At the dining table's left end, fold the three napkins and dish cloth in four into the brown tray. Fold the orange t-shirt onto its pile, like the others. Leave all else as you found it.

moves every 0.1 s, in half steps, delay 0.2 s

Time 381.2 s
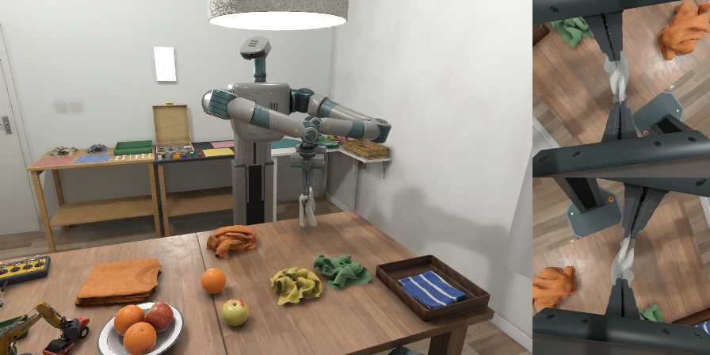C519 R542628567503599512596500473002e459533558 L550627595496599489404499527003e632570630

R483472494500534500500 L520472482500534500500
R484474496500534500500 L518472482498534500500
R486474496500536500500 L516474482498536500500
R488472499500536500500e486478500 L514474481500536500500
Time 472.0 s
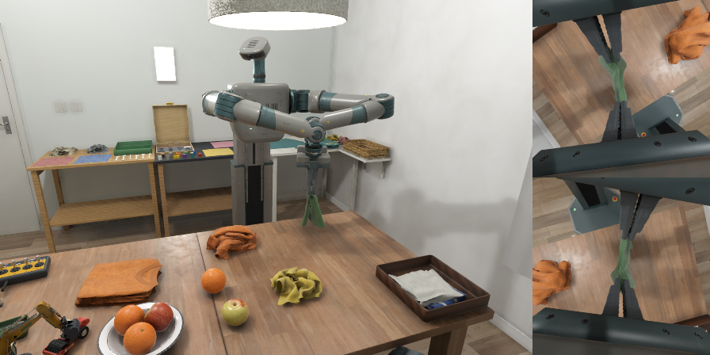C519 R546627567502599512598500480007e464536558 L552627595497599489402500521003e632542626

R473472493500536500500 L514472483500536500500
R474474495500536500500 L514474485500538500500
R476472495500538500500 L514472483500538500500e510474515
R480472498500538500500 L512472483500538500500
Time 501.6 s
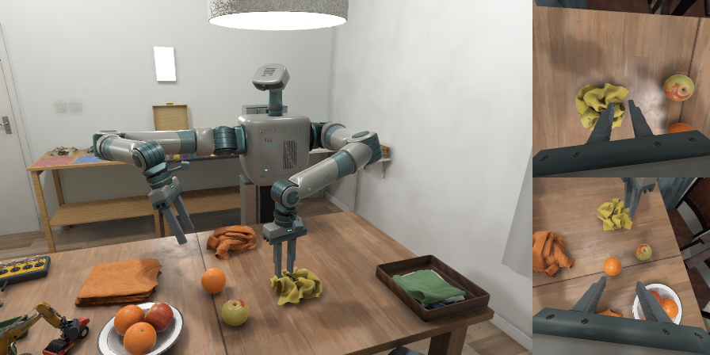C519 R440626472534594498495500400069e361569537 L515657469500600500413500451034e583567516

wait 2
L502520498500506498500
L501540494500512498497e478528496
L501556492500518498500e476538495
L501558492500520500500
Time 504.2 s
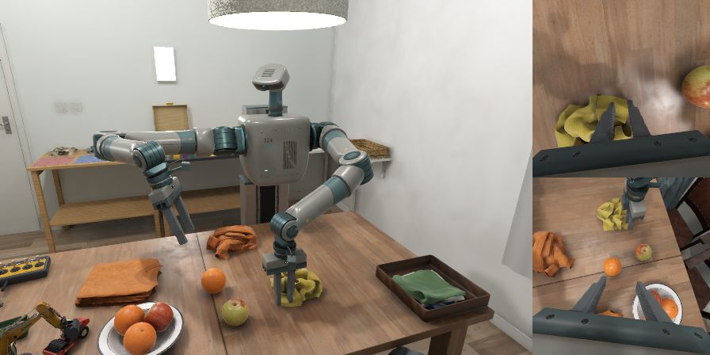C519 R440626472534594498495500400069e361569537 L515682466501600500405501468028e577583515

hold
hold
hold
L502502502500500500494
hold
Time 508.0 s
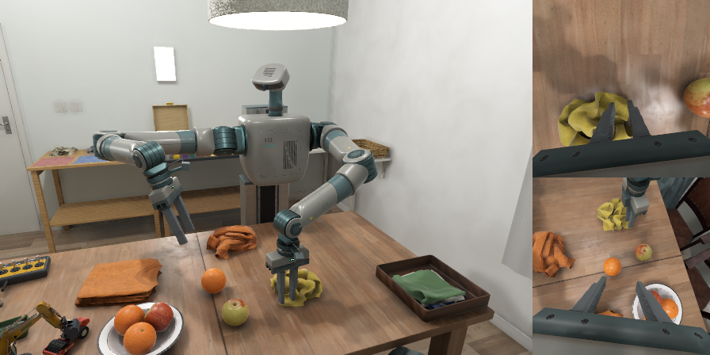C519 R440626472534594498495500400069e361569537 L517681466500600500410500456028e580583515

L502506502e490504499
hold
hold
hold
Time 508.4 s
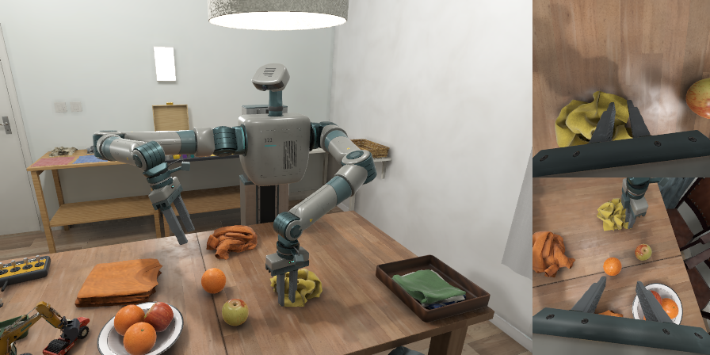C519 R440626472534594498495500400069e361569537 L517682466500600500410500456028e579583515

hold
L502504502
hold
hold
L502506502
hold
hold
L502506502500500500496
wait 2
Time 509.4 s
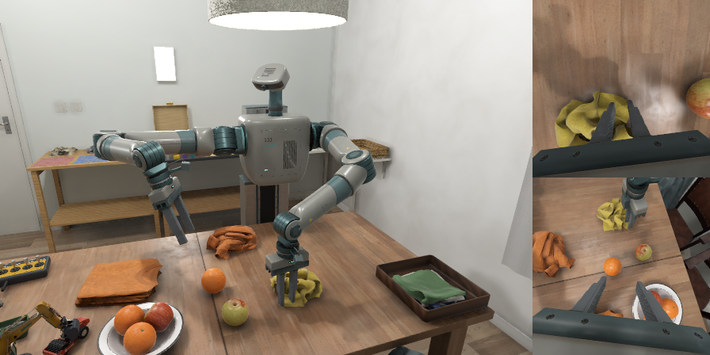C519 R440626472534594498495500400069e361568537 L517682466500600500410500456025e579583515

hold
L502504502500500500496
hold
L502506502500500500497
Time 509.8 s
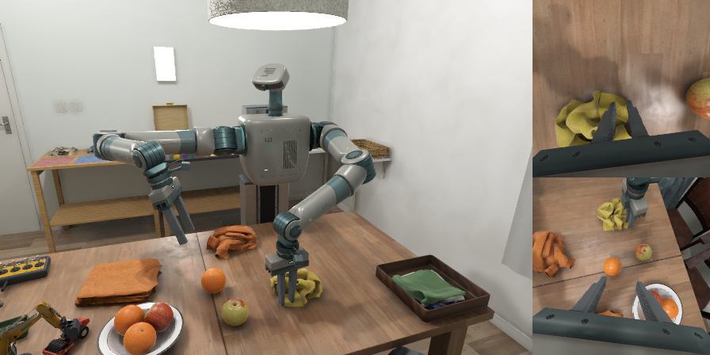C519 R440626472534594498495500400069e361569537 L517682466500600500410500456021e579583515

hold
L502506504500500500497
hold
L502506504500500500497
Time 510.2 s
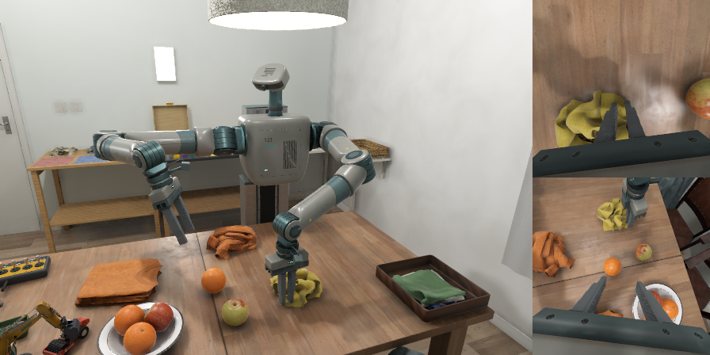C519 R441626472534594498495500400069e361568537 L517682466501600500410500456015e579583515

hold
hold
hold
L504506504502500500494
L504506504502500500494
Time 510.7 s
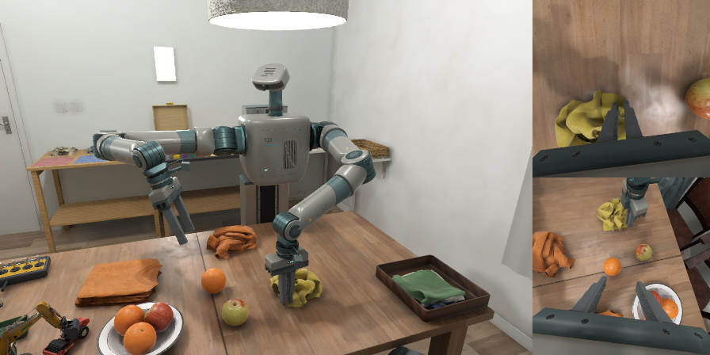C519 R441626472534594498495500400069e361569537 L517682466501600500410500456013e579583515

L504506502500500500495
hold
hold
hold
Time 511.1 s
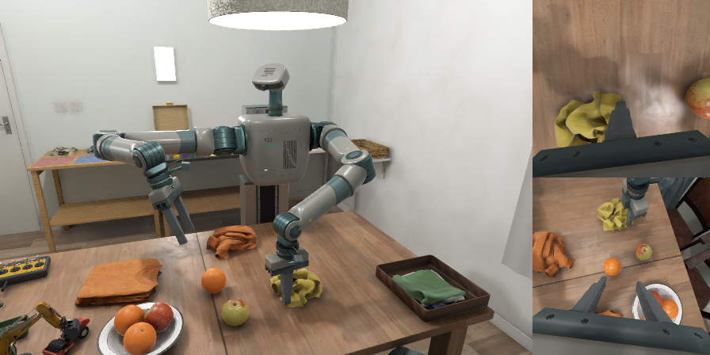C519 R440626472534594498495500400069e361569537 L516682466500600500410500457000e579583515

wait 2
L504498504
L504492504
L504486504
L504480504
L502476504
L502478504502500500500
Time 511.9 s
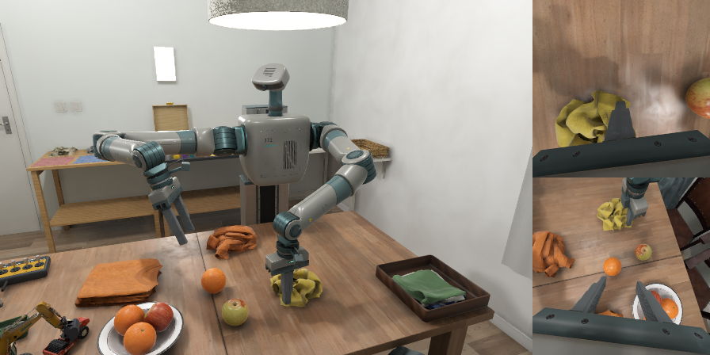C519 R441627472534594498495500400069e361569537 L517681466500600500410500456000e580582515

hold
L502492502
hold
hold
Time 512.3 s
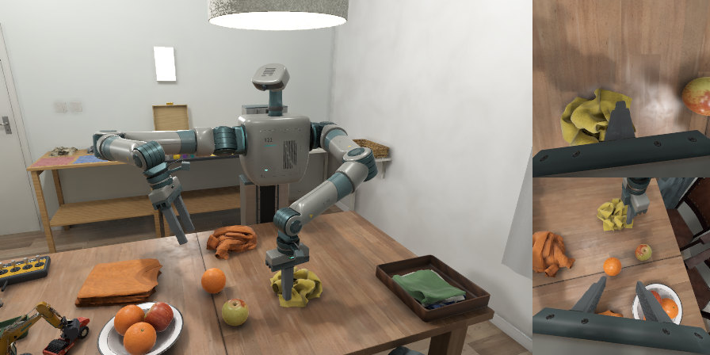C519 R440626472534594498495500400069e361569537 L517678466500600501410501456000e580581515

L504496500498510500514
L508494497498522500528
L508494497500530500500
L508496497500532500514
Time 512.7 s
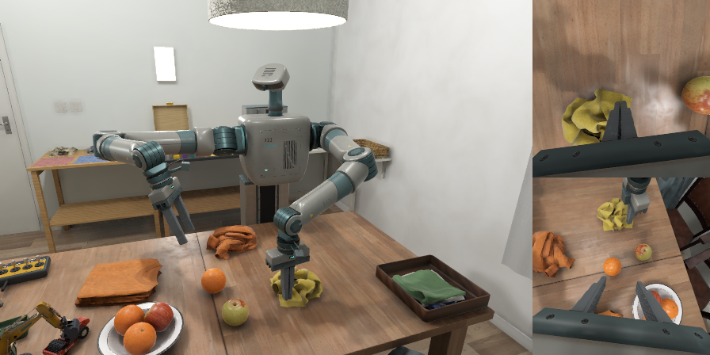C519 R440626472534594498495500400069e361569537 L518677466501600500407501464028e581580515

L506498499500532500500
L506500501498530500500
L504504500500522500500
L502510502
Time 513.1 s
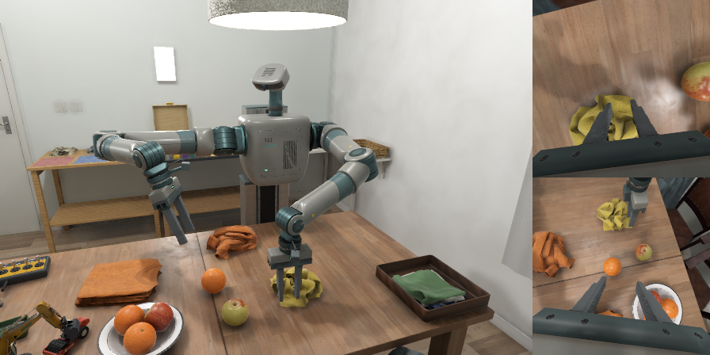C519 R440626472534594498495500400069e361569537 L519677465501600500402501480042e581581515

L502514502e488512499
L500518502e490510501
L502516502
L502514502
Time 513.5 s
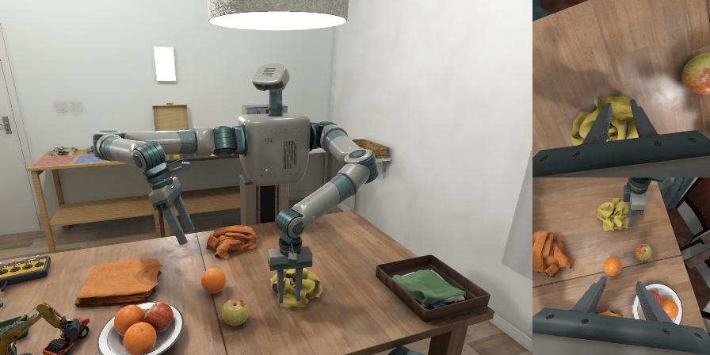C519 R440626472534594498495500400069e361569537 L519680465501600500401501485042e581582515

L502510502
L502508502
L500506502498500500497
L500506502498500500490
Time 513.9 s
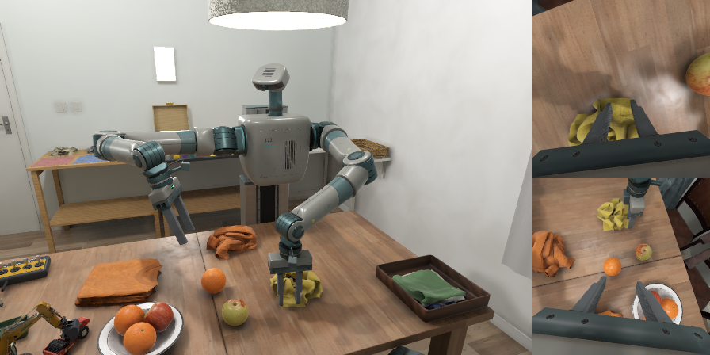C519 R441626472534594498495500400069e361569537 L519682465501600500401501485042e580584515

hold
L500504502500500502509
hold
hold
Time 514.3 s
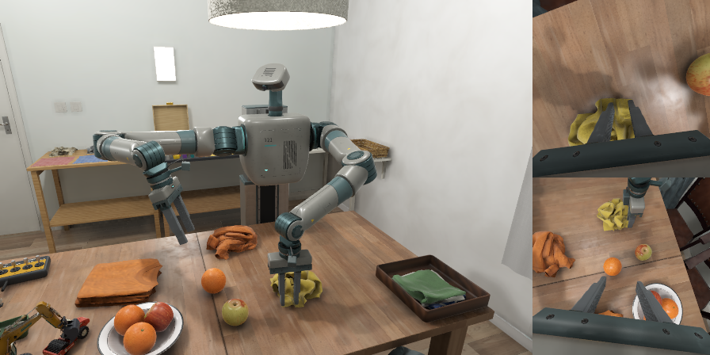C519 R441626472534594498495500400069e361569537 L519682465501600500401501485042e580583515

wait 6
L502504504500500502494
hold
hold
hold
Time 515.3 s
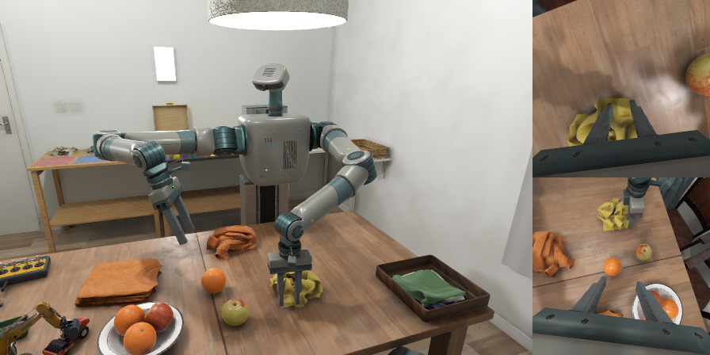C519 R440626472534594498495500400069e361569537 L519682465501600500401501485036e580583515

L502506502500500500494
L502504502
hold
hold
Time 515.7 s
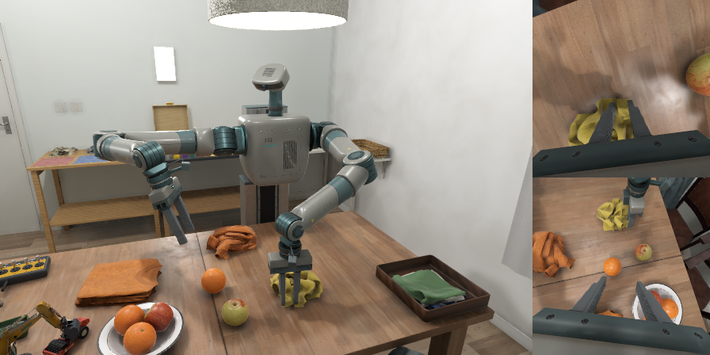C519 R441626472534594498495500400069e361569537 L519682465501600499401501485030e580583515

L500504504502500502494
hold
hold
hold
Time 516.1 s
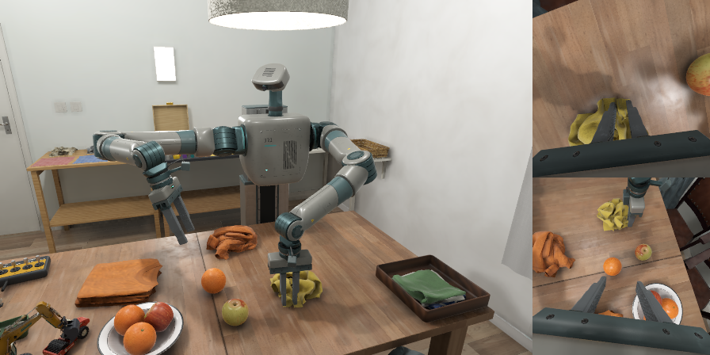C519 R441626472534594498495500400069e361569537 L519682465501600500401501485024e580584515

L500504504500500502494
hold
hold
hold
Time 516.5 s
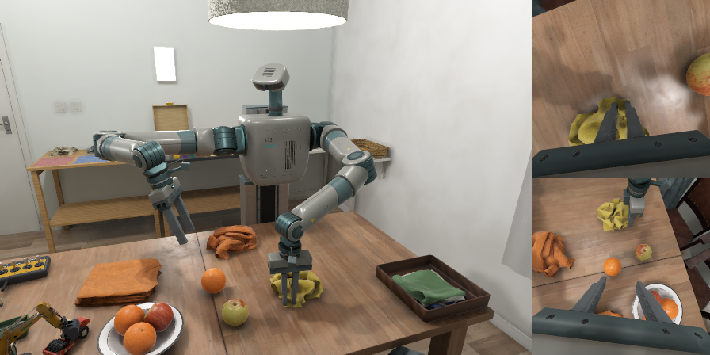C519 R441626472534594498495500400069e361569537 L519682465501600500401501485018e580584515

L500504502500500502494
hold
hold
hold
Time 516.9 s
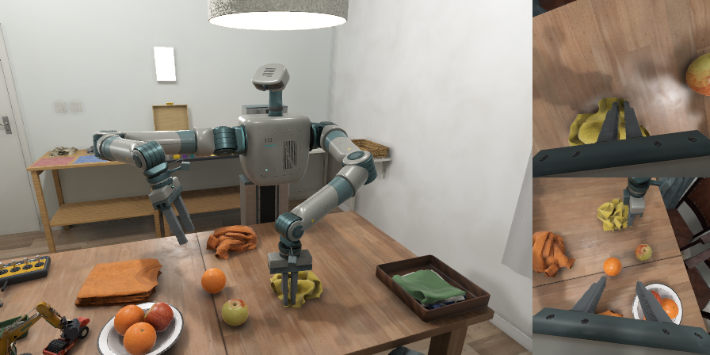C519 R441626472534594498495500400069e361569537 L519682465501600500401501485013e580584515

L500504504500500502494
L500504504500500500494
L500504504500500500495
hold
hold
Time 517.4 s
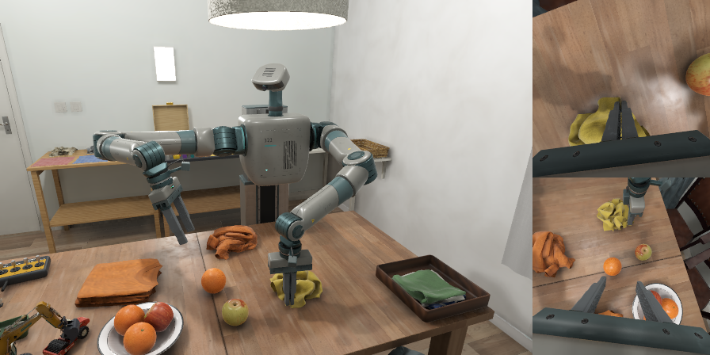C519 R441626472534594498495500400069e361569537 L519682465501600500401501485002e580584515

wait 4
R502498502 L502496504
R504498502500500498500 L502488504502500502500
R506498503500498498500 L502478504
R508498503500498498500 L504468504500500504500
R508498503500498498500 L503462506
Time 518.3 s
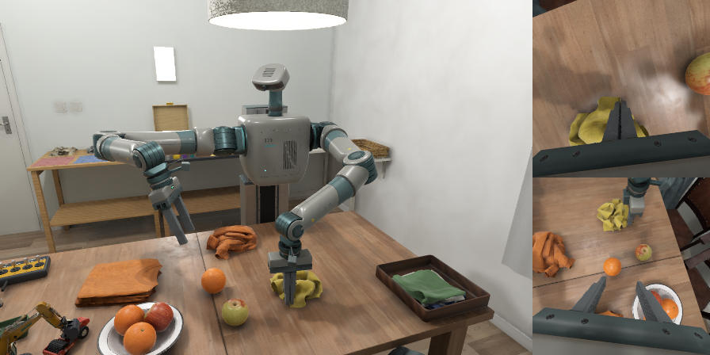C519 R441627472535594499495500400069e361569537 L519680465500600500401501485002e581583515

R508500501500498498500 L505460509
R510500501500496496500 L505456511500504500500
R512500501499494492500 L506450515502508500500
R512502501499492490500 L508444521502512500500e518462504
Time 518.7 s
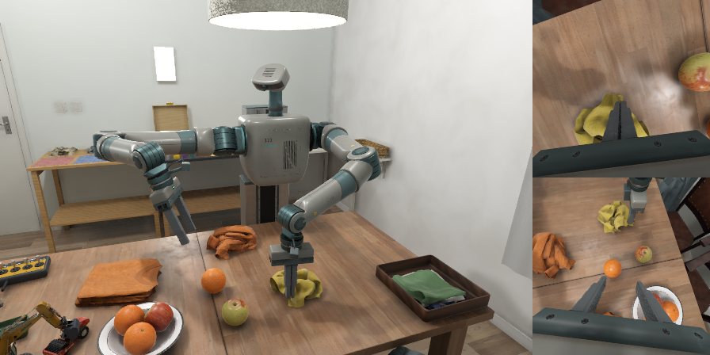C519 R442627472537593499497501400069e361569536 L519673466500600500401499486002e584579515

R514502502499492490500 L511438527502514500500e522458504
R514504500499492490500 L515432532500514500500e527448507
R516504500501492490500 L518430536500514500500e533450510
R518506500501492490500 L520428538500514500500
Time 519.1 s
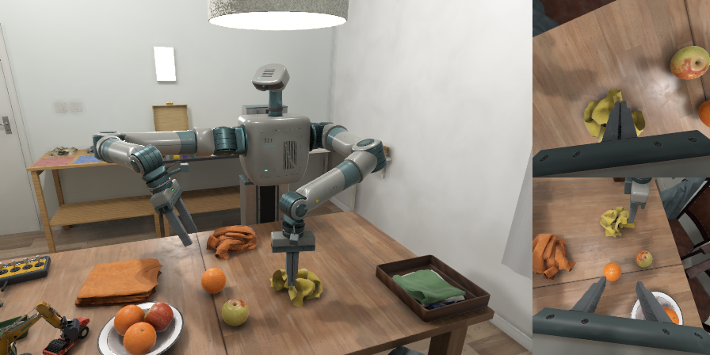C519 R445628471543590501502500400069e361569536 L521662470499600500400499494002e589571516

R520506500501492490500 L522426539502514500500
R520506500499494490500 L522428537502514500500
R520506500499494490500 L524430535502514500500
R522506500499494490500 L526434533500516500500
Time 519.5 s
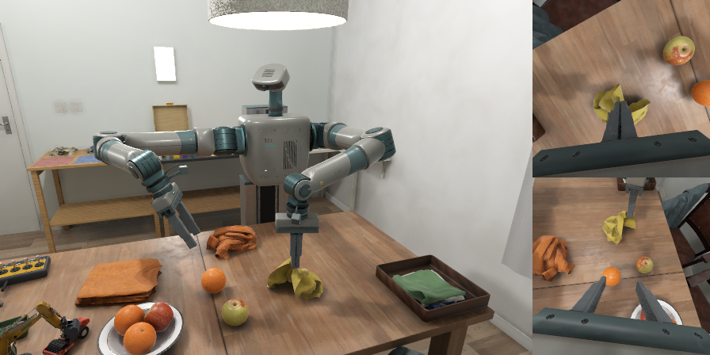C519 R448629471548588504507501400069e362570535 L525650477499600500400499503002e596562518

R522508502501492490500 L529438531500520500500
R526508503501492490500 L533438528500522500500e538462520
R528510503501494490500 L537440528500524500500e536464520
R532510506501494490500 L541440529500524500500e538464522
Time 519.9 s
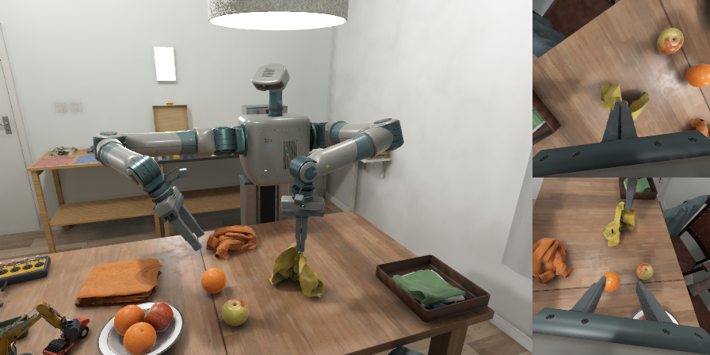C519 R451631471553585506511500401069e363570534 L529640481499600500401499513002e603555522

R532512506501494490500 L543442531502524500500
R536512506501494492500e512494481 L545442531502524500500
R538512506501494492500e515494477 L547444531502524500500
R540512506501492490500e515496477 L549442530500524500500
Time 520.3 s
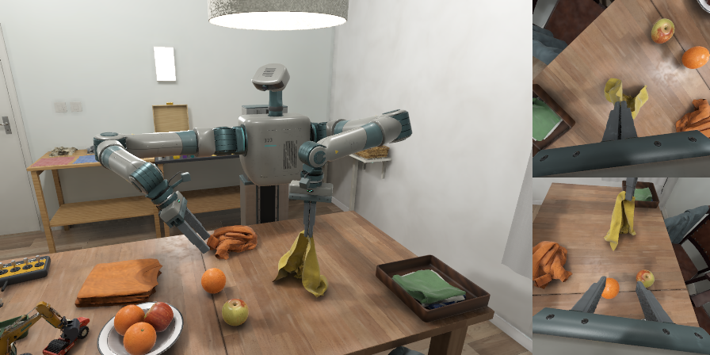C519 R457634471557581509515501401069e364570531 L538629486499600500404499529002e611548526

R540512506501492490500 L551444530500524500500
R539514508501494490500 L553444530500524500500
R541514509501494490500 L555446530500524500500
R543514509501494490500 L559446531500526498500
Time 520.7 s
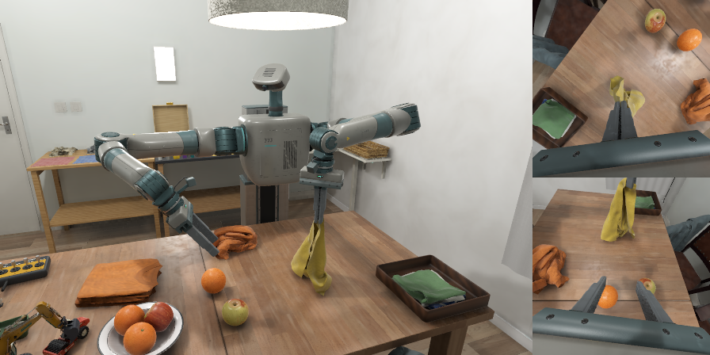C519 R463636472561578512519500402069e367570527 L545620490499600500409499541002e620544532

R547514509501494490500 L559446529500530498500
R551514512503494490500 L563448531500534500500
R553514512503494488500 L565450531500536500500e549486544
R557514514503492488500e526504467 L571450532500536500500e551484548
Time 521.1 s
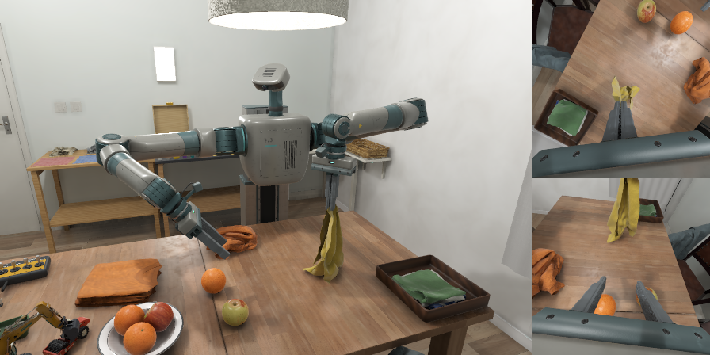C519 R472639473566574516523501403069e370571523 L557610496499600500419499559002e629541539

R559514515501492488500e530504463 L573450532500536498500
R558516517501492488500 L575450535502536500500
R559514515501494490500 L573454532500534500500
R541510511 L552468522500522500500
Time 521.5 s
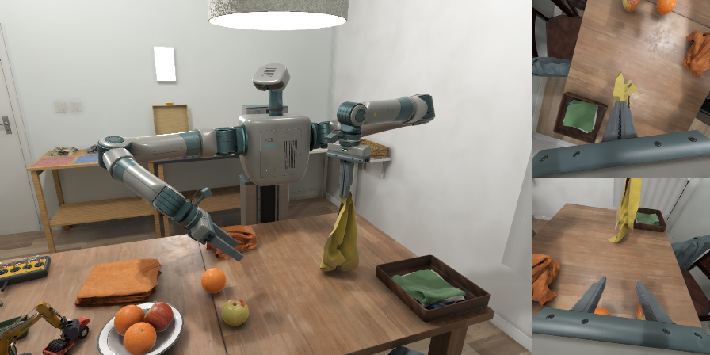C519 R481642475569569520527500404069e374572517 L568602500499600500432499573002e639538548

R521504506500498496500 L529484513
R506500503500500498500
hold
hold
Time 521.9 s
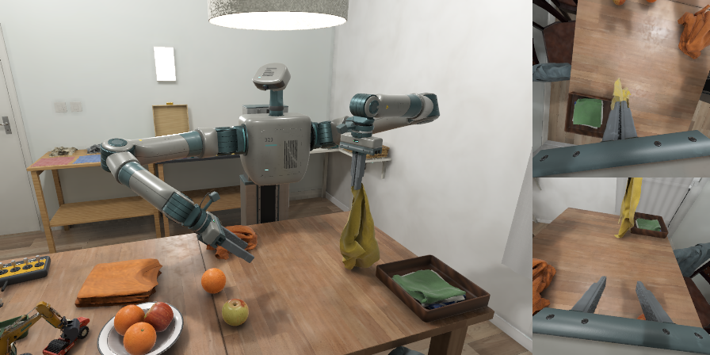C519 R487643476571567522529500404069e376573515 L575598503499600500439499580002e644538553

L502498502500502500500
hold
hold
hold
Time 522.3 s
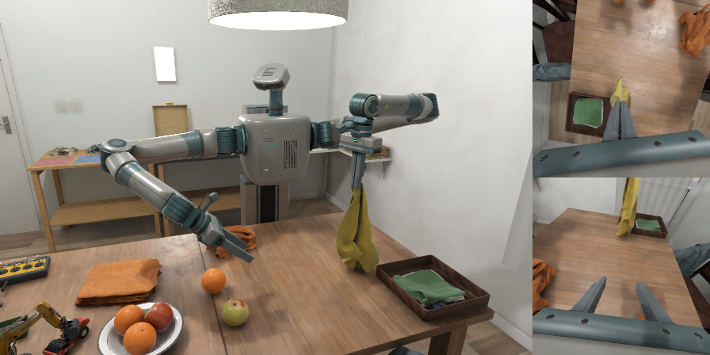C519 R486643476571567522529500404069e376573515 L575598503499600500440499580002e644538553

hold
R502492504 L500494504
R502480504e504482496 L502484504e498488498
R502464502e505466494 L502466502e498470498
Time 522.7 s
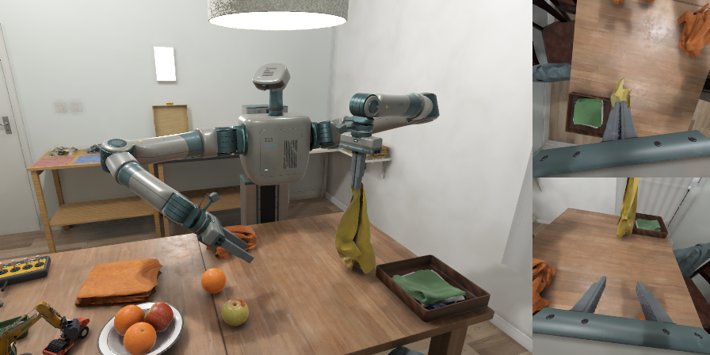C519 R486643476571567522529500404069e376573515 L575598503499600500440499580002e643538553

R502450502e505452494 L502450502e498454498
R502438502e504446496 L502438502e496446498
R502436504e502446496 L500438504e496446498
R500440502e502448496 L500442504e496450498
